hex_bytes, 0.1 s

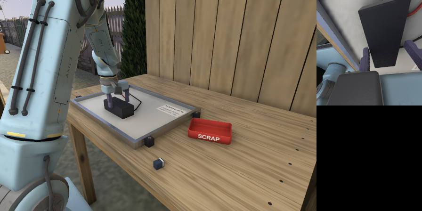R -192 298 694, 0 100 -1, 71 1 70, 72. Camera 344, 0 40 92, 100 0 0

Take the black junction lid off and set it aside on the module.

7FB80B83F800800800000
